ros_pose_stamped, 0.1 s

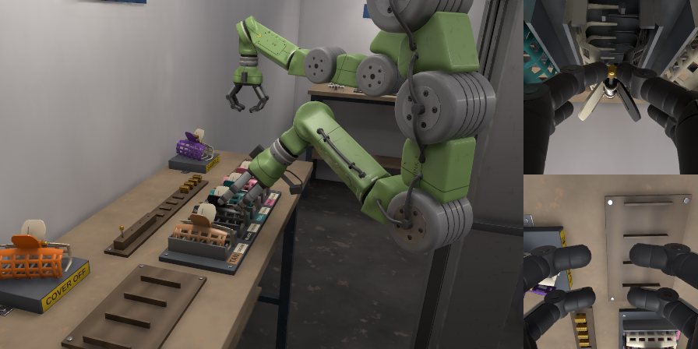R 523 -439 1032, 0 0 -100, -100 0 0, 26, tips 18 -21 131, 18 21 131, -18 20 130, -18 -20 130. L 400 51 940, 65 0 -76, 0 100 0, 4, tips 19 10 147, 18 -10 146, -18 -40 147, -18 41 147. Base. Camera 127 899 1333, 23 -91 -35, -96 -26 4
right_pose: {position: {x: 0.5232, y: -0.4390, z: 1.0321}, orientation: {x: -0.708, y: 0.706, z: 0.000, w: 0.002}}
right_gripper: {position: 0.0258}
right_thumb: {thumb_x: 0.0184, thumb_y: -0.0207, thumb_z: 0.1309}
right_index: {index_x: 0.0184, index_y: 0.0210, index_z: 0.1309}
right_middle: {middle_x: -0.0184, middle_y: 0.0204, middle_z: 0.1301}
right_ring: {ring_x: -0.0184, ring_y: -0.0204, ring_z: 0.1303}
left_pose: {position: {x: 0.3997, y: 0.0515, z: 0.9404}, orientation: {x: 0.001, y: 0.938, z: -0.002, w: 0.346}}
left_gripper: {position: 0.0041}
left_thumb: {thumb_x: 0.0188, thumb_y: 0.0104, thumb_z: 0.1466}
left_index: {index_x: 0.0184, index_y: -0.0097, index_z: 0.1463}
left_middle: {middle_x: -0.0184, middle_y: -0.0404, middle_z: 0.1470}
left_ring: {ring_x: -0.0184, ring_y: 0.0412, ring_z: 0.1470}
base: {forward: 0.0000, left: 0.0000, turn_left: 0.000}

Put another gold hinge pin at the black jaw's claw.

right_pose: {position: {x: 0.5237, y: -0.4389, z: 1.0319}, orientation: {x: -0.708, y: 0.706, z: 0.000, w: 0.001}}
right_thumb: {thumb_x: 0.0184, thumb_y: -0.0211, thumb_z: 0.1312}
right_index: {index_x: 0.0184, index_y: 0.0210, index_z: 0.1313}
right_middle: {middle_x: -0.0184, middle_y: 0.0206, middle_z: 0.1302}
right_ring: {ring_x: -0.0184, ring_y: -0.0197, ring_z: 0.1302}
left_pose: {position: {x: 0.4017, y: 0.0511, z: 0.9402}, orientation: {x: 0.001, y: 0.938, z: -0.002, w: 0.347}}
left_gripper: {position: 0.0000}
left_thumb: {thumb_x: 0.0178, thumb_y: 0.0089, thumb_z: 0.1466}
left_index: {index_x: 0.0184, index_y: -0.0098, index_z: 0.1473}
left_middle: {middle_x: -0.0184, middle_y: -0.0407, middle_z: 0.1470}
left_ring: {ring_x: -0.0184, ring_y: 0.0415, ring_z: 0.1470}
base: {forward: -0.0002, left: 0.0000, turn_left: 0.000}
